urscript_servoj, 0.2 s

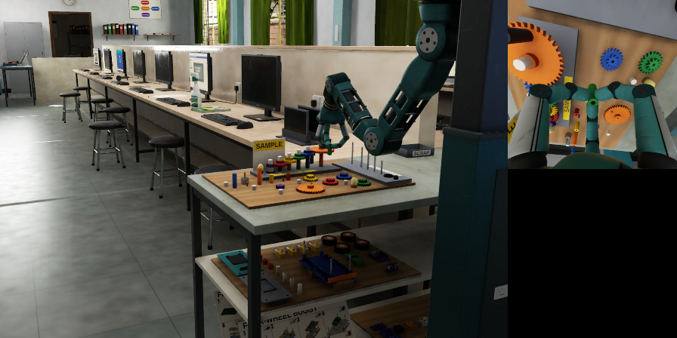R joints -7 28 104 -15 -95 -162, 553 30 881, 0 1 -100, -95 30 0, 9, tips 0 -12 135, 12 7 135, -11 7 135. Torso joints 612. Base. Camera -960 968 1241, 89 -38 -24, -40 -92 0
servoj([-0.1236, 0.4876, 1.8224, -0.2685, -1.6535, -2.8231])
rq_move(239)
set_thumb([0.000, -0.012, 0.135])
set_index([0.012, 0.007, 0.135])
set_middle([-0.011, 0.007, 0.135])
set_torso([0.612])
set_base([0.000, 0.000, 0.0000])

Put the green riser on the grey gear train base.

servoj([-0.0044, 0.4911, 1.8491, -0.2599, -1.6806, -2.8417])
rq_move(255)
set_thumb([0.000, -0.007, 0.132])
set_index([0.003, 0.002, 0.129])
set_middle([-0.003, 0.002, 0.129])
set_base([0.000, 0.000, -0.0002])
